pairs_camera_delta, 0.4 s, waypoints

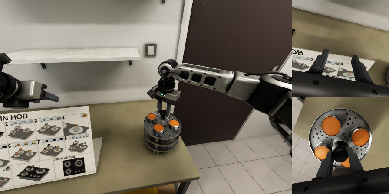R 84 71 513, 0 85 53, -82 -31 49, 32. L -365 8 394, -10 23 97, 99 -7 12, 53. Base. Camera 543, 0 -85 -53

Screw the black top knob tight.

R: position x=+0 y=+1 z=+1 rotation rx=+0.0 ry=+43.4 rz=+26.9 grip=-10 | L: position x=+0 y=+0 z=+0 | base forward=+0 left=+0 turn_left=+0.0
